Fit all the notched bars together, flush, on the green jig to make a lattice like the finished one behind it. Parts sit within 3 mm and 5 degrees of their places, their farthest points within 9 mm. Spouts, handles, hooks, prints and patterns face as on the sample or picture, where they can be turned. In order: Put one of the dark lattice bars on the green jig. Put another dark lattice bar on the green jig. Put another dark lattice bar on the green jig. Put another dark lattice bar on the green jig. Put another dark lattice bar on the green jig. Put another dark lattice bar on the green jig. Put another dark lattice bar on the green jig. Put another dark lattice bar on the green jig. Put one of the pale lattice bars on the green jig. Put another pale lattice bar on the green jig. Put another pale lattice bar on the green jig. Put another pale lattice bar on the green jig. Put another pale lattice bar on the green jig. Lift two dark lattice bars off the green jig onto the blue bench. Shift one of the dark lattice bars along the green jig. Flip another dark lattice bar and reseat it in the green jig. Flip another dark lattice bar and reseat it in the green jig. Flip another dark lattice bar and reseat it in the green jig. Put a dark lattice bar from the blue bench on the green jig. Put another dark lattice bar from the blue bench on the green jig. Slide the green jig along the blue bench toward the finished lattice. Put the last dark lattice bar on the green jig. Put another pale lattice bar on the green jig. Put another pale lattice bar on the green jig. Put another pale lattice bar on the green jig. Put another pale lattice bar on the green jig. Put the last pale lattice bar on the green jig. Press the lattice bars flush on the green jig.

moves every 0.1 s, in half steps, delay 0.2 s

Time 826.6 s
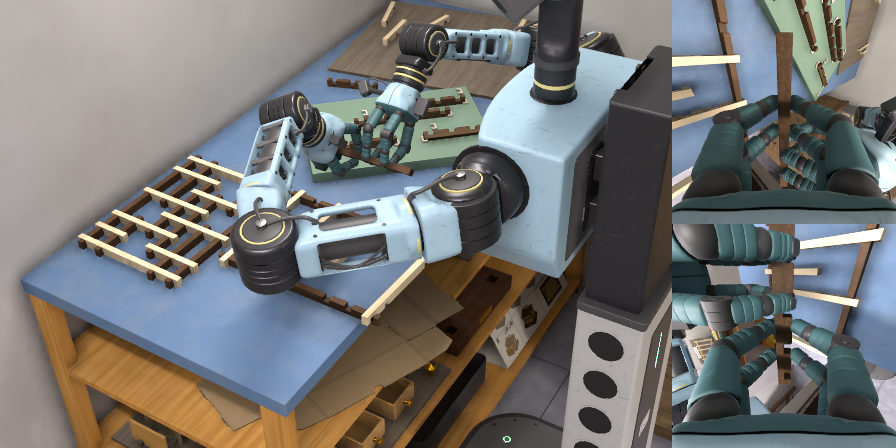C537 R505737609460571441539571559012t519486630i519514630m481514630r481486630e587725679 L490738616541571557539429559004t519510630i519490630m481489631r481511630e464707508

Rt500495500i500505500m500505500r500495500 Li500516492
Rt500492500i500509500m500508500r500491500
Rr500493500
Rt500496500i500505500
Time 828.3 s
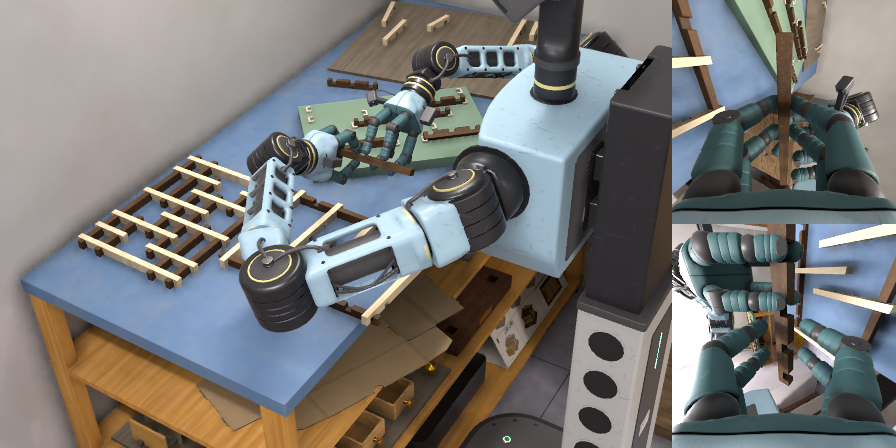C537 R505738609449542425524591534032t519476631i519524631m481524631r481476631e602731677 L490738616552542574523409535004t519510630i519490630m481489631r481511630e468716499

R509508496458502528500 L499508497542498472500
R508508495462502526500 L501506498538500474500
R507506497470504521500 L501506498532498480500
R506504499476504515500 L501504498524498485500
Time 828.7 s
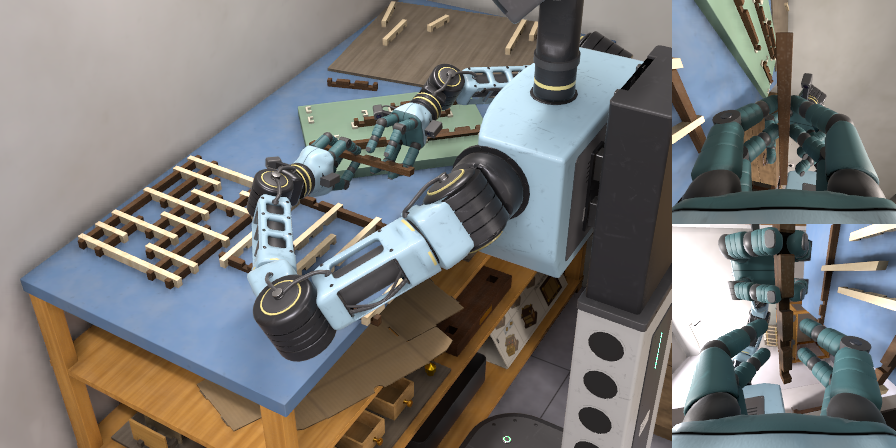C537 R506738609445515418509599512032t519476631i519524631m481524631r481476631e610739672 L490739615556516581508401514004t519510630i519490630m481489631r481511630e472727496

L501502498515498491500
hold
hold
Rt500504500i500495500m500495500r500504500 L500500500501500498500
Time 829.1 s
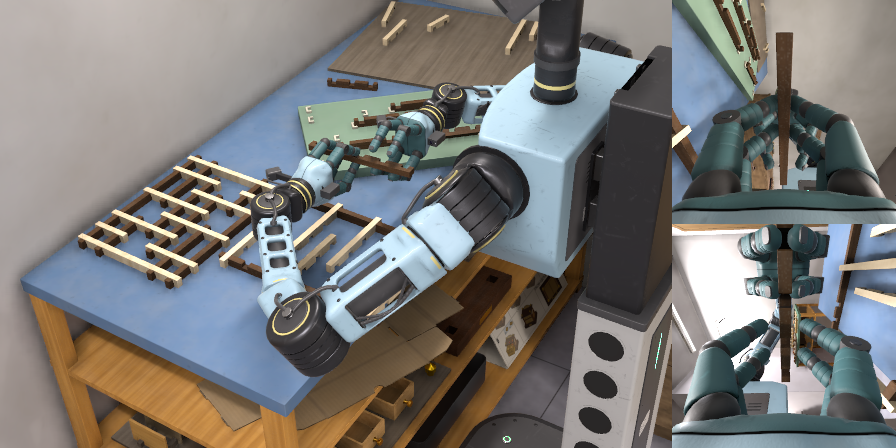C537 R507739609443500418502600499032t519476631i519524631m481524631r481476631e614746666 L490739615557501582500400502004t519510630i519490630m481489631r481511630e476734495

hold
Rt500504500r500504500
Rt500504500i500495500m500495500r500504500
Rt500504500i500495500m500495500r500504500
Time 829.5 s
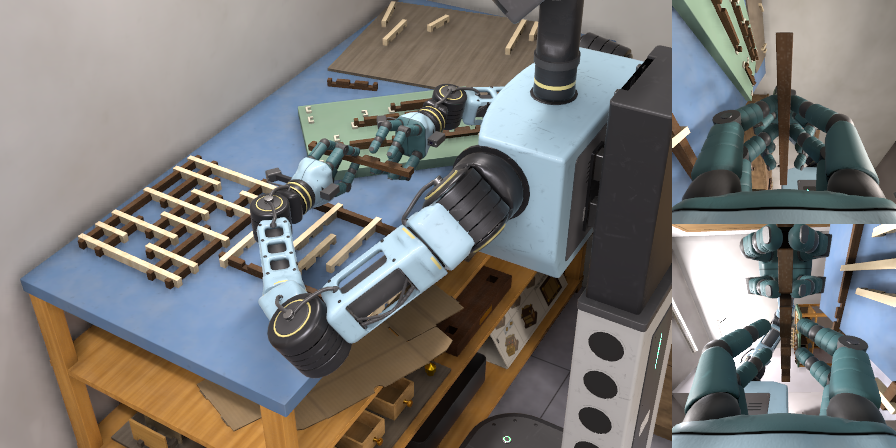C537 R507739609443499418501600499025t519479631i519520631m481520631r481479631e614746665 L490739615556500583499400501004t519510630i519490630m481489631r481511630e477735496

Rt500504500m500495500r500504500
Rt500504500i500495500m500495500r500504500
Rt500504500i500495500m500495500r500504500
Rt500504500m500495500r500504500
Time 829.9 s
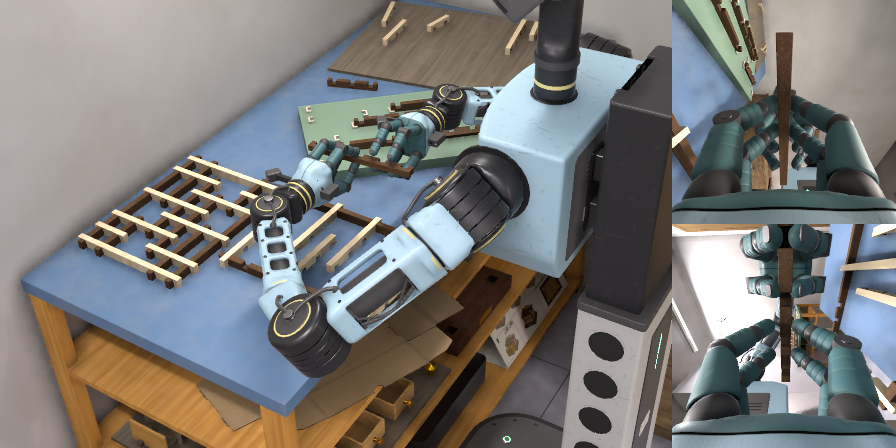C537 R507739609443500418501600499016t519484631i519516631m481515631r481483631e614746665 L490739616556500583499400501004t519510630i519490630m481489631r481511630e477735496

Rt500504500i500501500m500501500r500504500
Rt500504500i500501500m500501500r500504500
Rt500499500r500504500
Rr500502500 Lt500490496m500519490r500481491
Rt500504498i500491497m500491497r500506498
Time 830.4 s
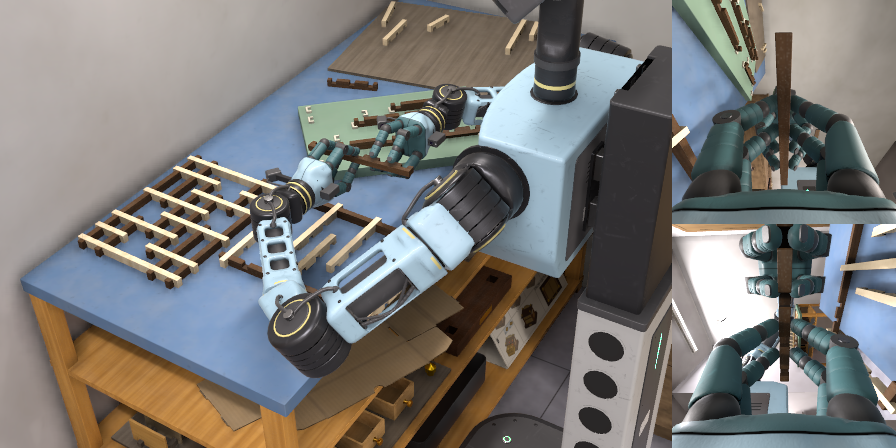C537 R507739609443500418501600499010t519489631i519515631m481515632r481488631e614746665 L490739615557500582499400501004t519510630i519490630m481489631r481511630e477735496

Rt500510496i500484494m500484493r500513494
Rt500514494i500479490m500479490r500518490
Rt500512495i500481491r500518491 Lt500493497i500512495m500515493r500486494
Rm500481491 Lt500497499i500504498m500505498r500495498
Lt500501500i500499500m500499500r500501500
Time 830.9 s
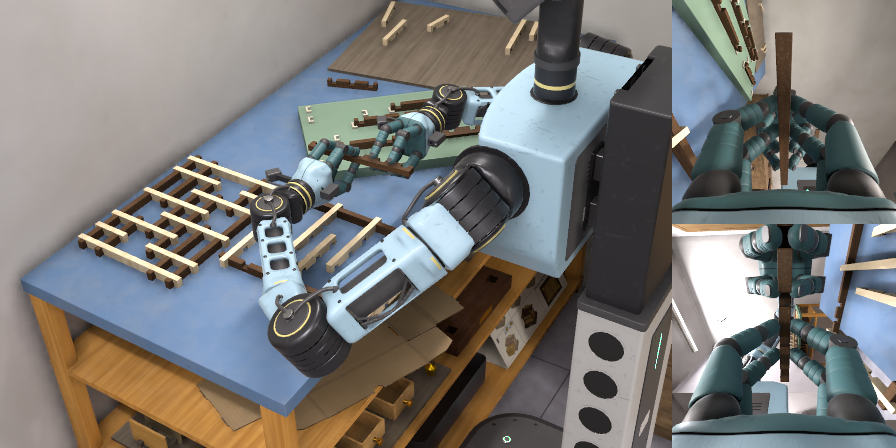C537 R507739609443500418501600499007t519490630i519512631m481512631r481489631e614746665 L490739616556500583499400501004t519510630i519490630m481489631r481511630e477735496

Lt500503500i500497500m500497500r500503500
Lt500505500i500495500m500495500r500505500
Lt500508500i500493500m500493500r500507500
Lr500505500
hold
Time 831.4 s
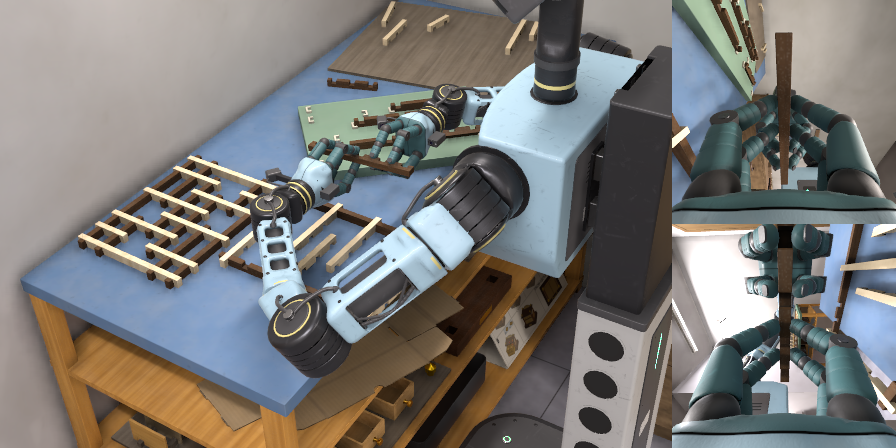C537 R507739609443500418501600499006t519490630i519512631m481512631r481490630e614746665 L490739615556500583499400501010t519513630i519487631m481486631r481514631e477735496

L502498497
L494498487
L485498471
L469498449
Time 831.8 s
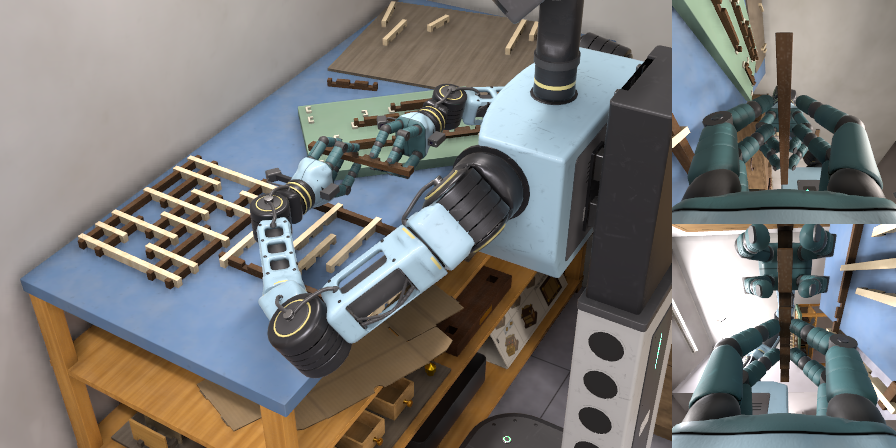C537 R507739609443500418501600499006t519490630i519512631m481512631r481490630e614746665 L490739615557500583499400501022t519520630i519481631m481480631r481519631e477735496

L457498434
L463498443
hold
hold
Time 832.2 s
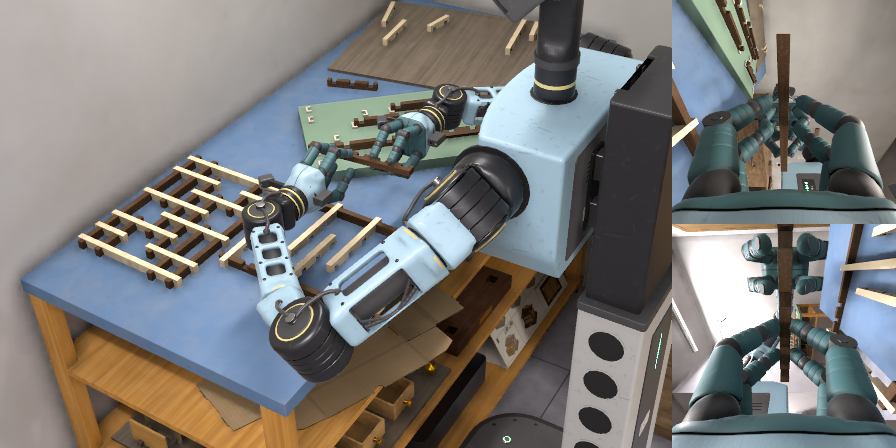C537 R507739609443500418501600499006t519490630i519512631m481512631r481490630e614746665 L486739609556500583499400501023t519520630i519481631m481480631r481519631e478734491

hold
hold
hold
R503500502503498499500 L502500497496500502500i500499500r500501500
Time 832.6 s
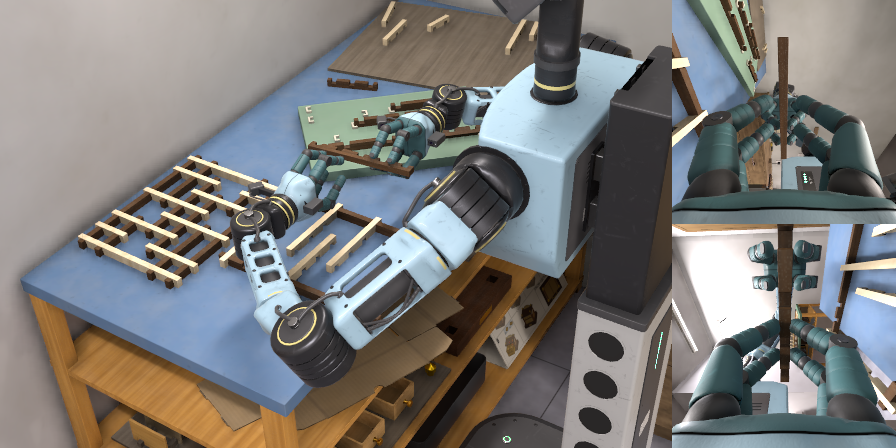C537 R507739609443500418501600499006t519490630i519512631m481512631r481490630e614746665 L483739605556500583499400501023t519520630i519481631m481480631r481519631e478732488

R503498507507494497500 L500498493491500506500
R505498518515490491500 L499498487481500514500
R507496530525486487500 L496496483474500522500
R509496549532484483500 L495496475467500526500
R511494564537480479500 L492494469463498528500
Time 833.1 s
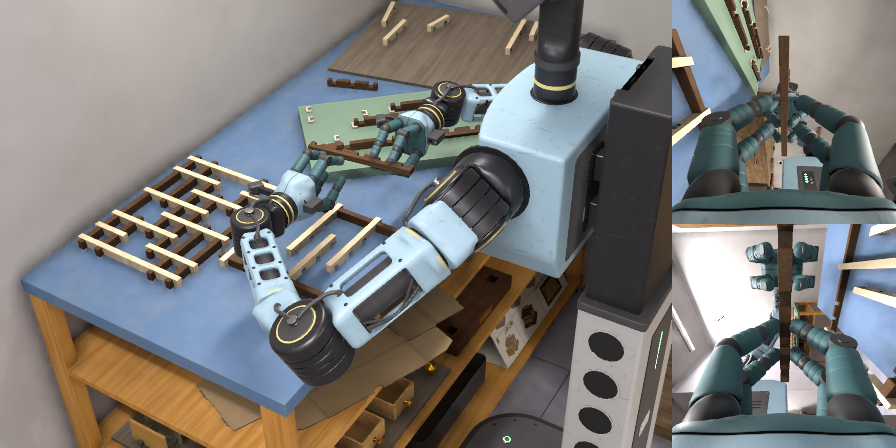C537 R507739609445503417503600501006t519490630i519512631m481512631r481490630e613745667 L483739604556505582501400505023t519520630i519480631m481480631r481520631e478730487

R513494580542480479500 L490494460462498530500
R517494589545478479500 L487494454461498532500
R518494595545478481500 L485494445461498532500
R519494600545478481500 L484496440459498531500
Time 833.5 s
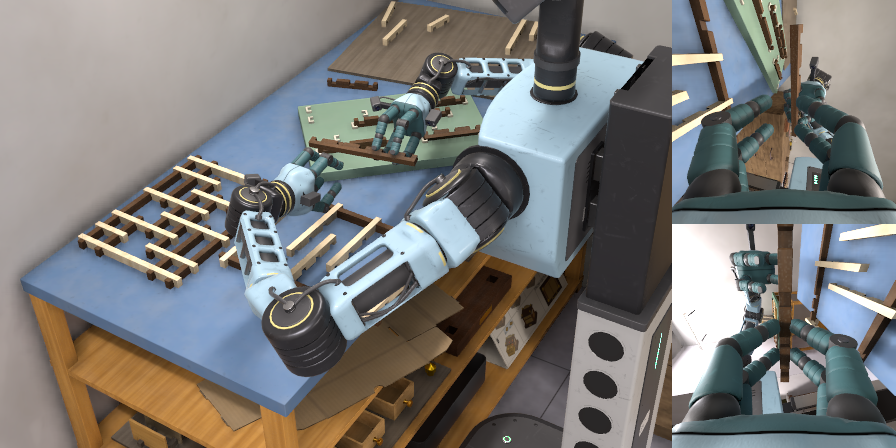C537 R509739618454524414512597521006t519490630i519512631m481512631r481490630e609737673 L481739600554528580515404523024t519520630i519480631m481480631r481520631e476721484

R519496600546478484500 L483496437459498531500
R519496600546478484500 L482496436459498531500
R519496600547478485500 L482496436459498531500
R519496600547476485500 L482496436459498531500
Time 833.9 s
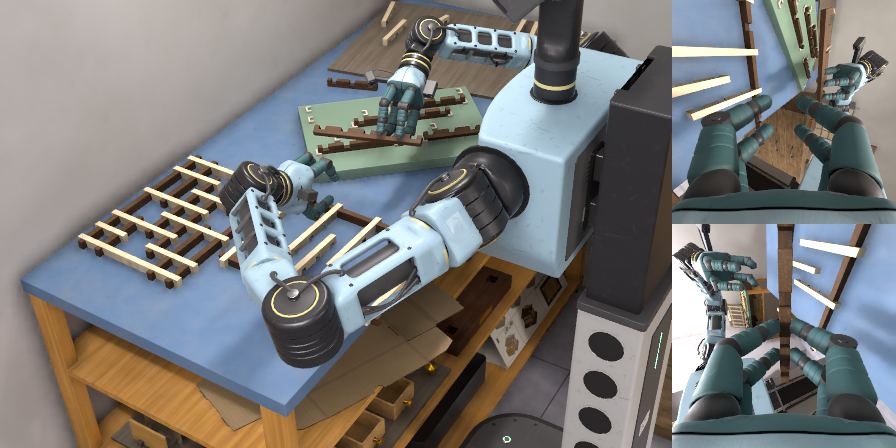C537 R512739634468548418517588544006t519490630i519512631m481512631r481490630e604729678 L478739591546552572530415543024t519520630i519480631m481480631r481520631e477713479

R517496599548476488500 L484496440459498531500
R517496599549476491500 L486496444459498531500
R518496597550478492500 L487496449459500531500
R518498597549478494500e474456512 L490498453459500531500
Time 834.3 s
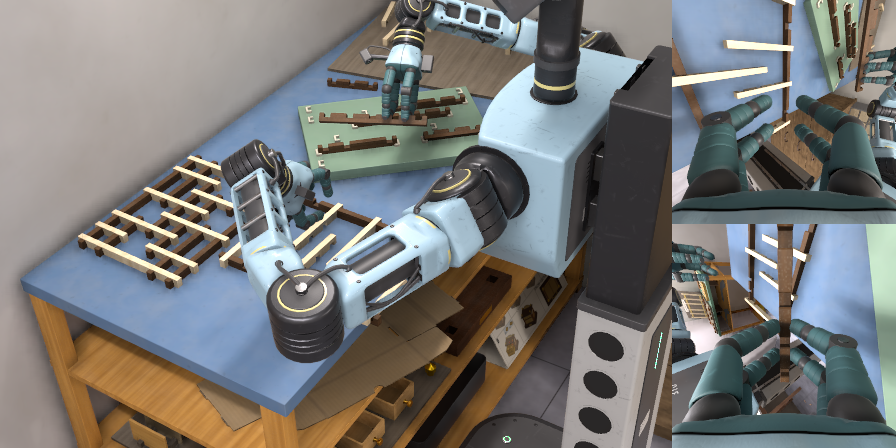C537 R515739650481569430517573567006t519490630i519512631m481512631r481490630e598724681 L475739581535573558542432560024t519520630i519480631m481480631r481520631e478708476

R518506597551478495500e484454511 L491504459459500531500e483490523
R518516595550476496500e491452511 L492512464459498531500
R518532590552476497500e502460508 L493526470459498531500
R518548583550476499500e508474505 L495536475461498532500
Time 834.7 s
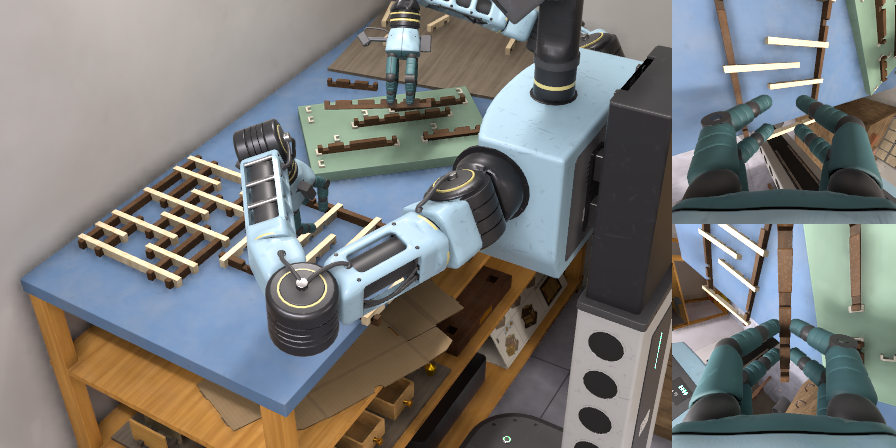C537 R518739666491585448510553584006t519490630i519512631m481512631r481490630e594717682 L473739573521589541551455573024t519520630i519480631m481480631r481520631e477706477

R516566572549476501500 L497542479464498530500
R513578561548478502500 L499540483469498526500
R511584550546480503500 L499532487476500518500
R510584540540482504500 L501522491482500513500
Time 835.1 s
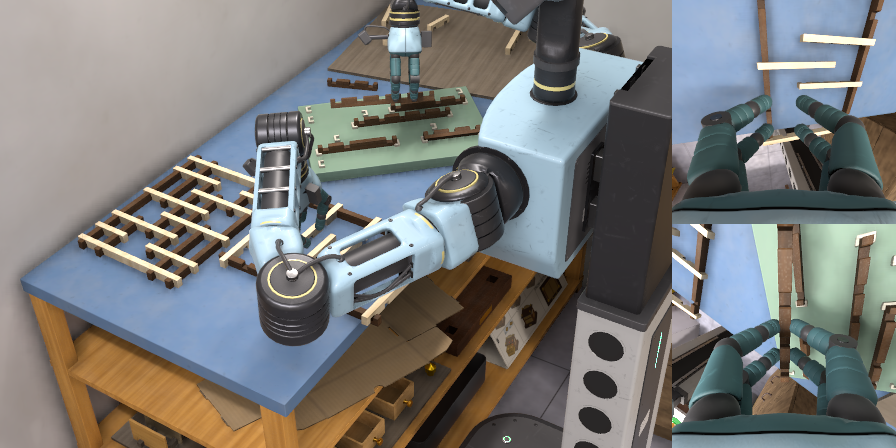C537 R520746680498596471499529596006t519490630i519512631m481512631r481490630e595713683 L471745569505598521556480580024t519520630i519480631m481480631r481520631e473706482

R508574529533484504500 L500514496
R505564518524488503500
R504548509
R504534505508496503500
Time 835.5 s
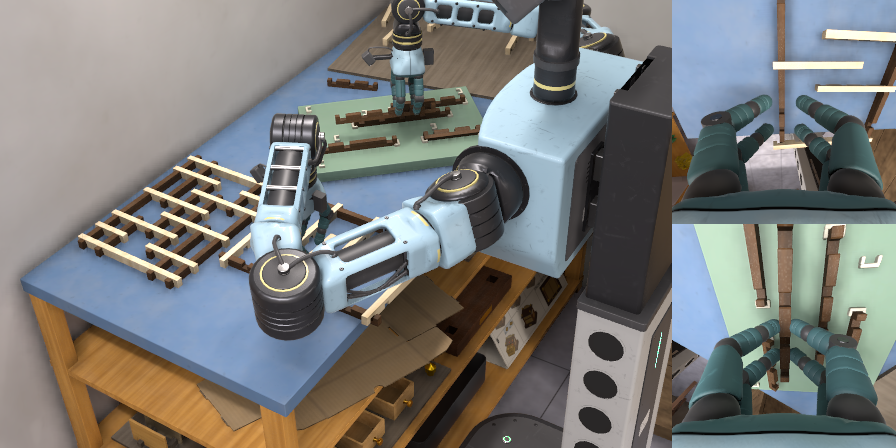C537 R522759688498600493489507599006t519490630i519512631m481512631r481490630e598714683 L471749567497599510557494582024t519520630i519480631m481480631r481520631e471707486

R503520502
hold
R501504498
hold
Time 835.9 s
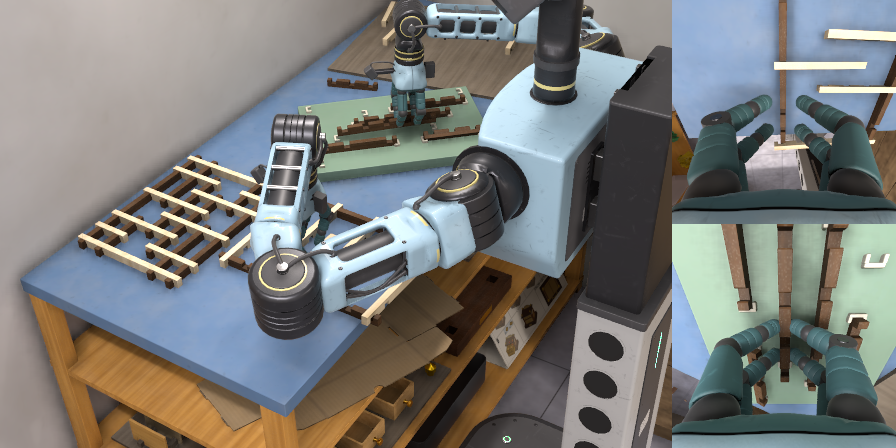C537 R522765689497600499486501599006t519490630i519512631m481512631r481490630e600716683 L471750567496600509557494582024t519520630i519480631m481480631r481520631e471708486

hold
hold
R501502498
R501508498501500498500
R503512499
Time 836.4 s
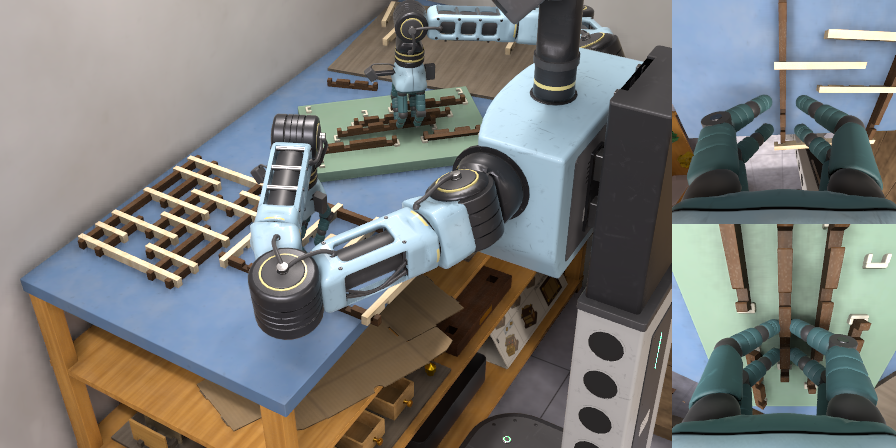C537 R522766689497600499486500599006t519490630i519512631m481512631r481490630e600716683 L471750567496600509557494582024t519520630i519480631m481480631r481520631e471708486

R503514499
R503514499
R501512498
R501512498
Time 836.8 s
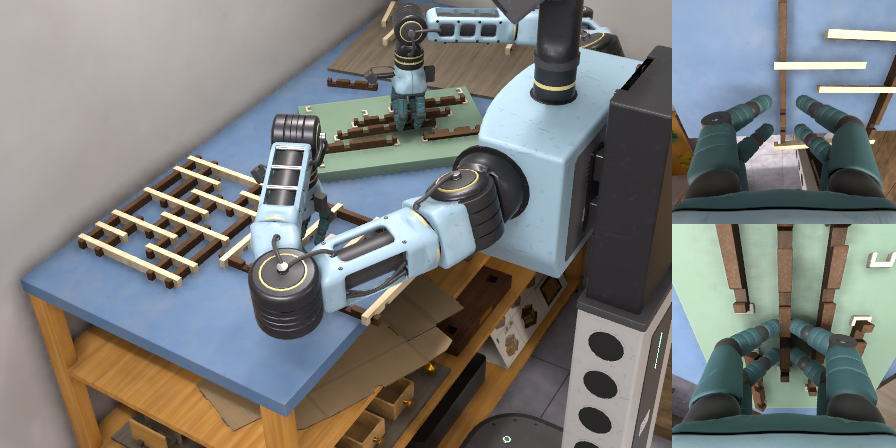C537 R522768689498600500486500599006t519490630i519512631m481512631r481490630e600716683 L471750567496600509557494582024t519520630i519480631m481480631r481520631e471708486

R501514498t500509496i500485493m500486494r500512494
Rt500503499i500495498m500495498r500504498
Rt500499500i500501500m500501500r500499500
Rt500496500i500503500m500503500r500497500
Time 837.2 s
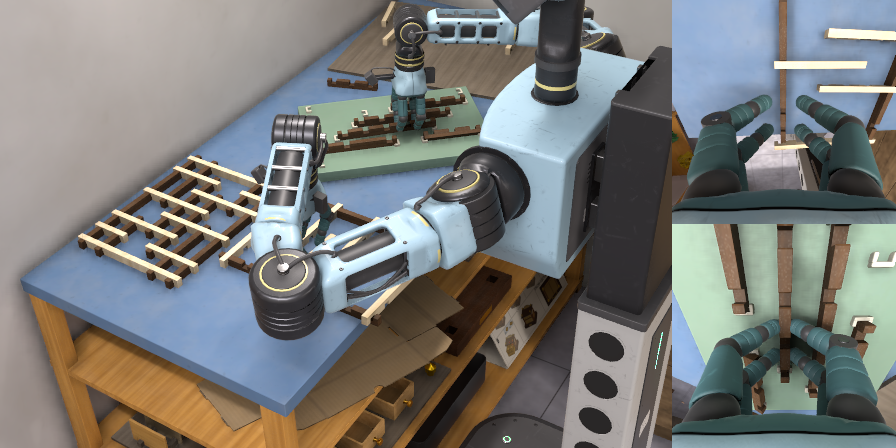C537 R522768689497600500486499599006t519490630i519512631m481512631r481490630e600717683 L471749566496599509557494582024t519520630i519480631m481480631r481520631e471707486

Rt500495500i500504500m500504500r500495500
Rr500496500
Ri500502500
Rm500504501
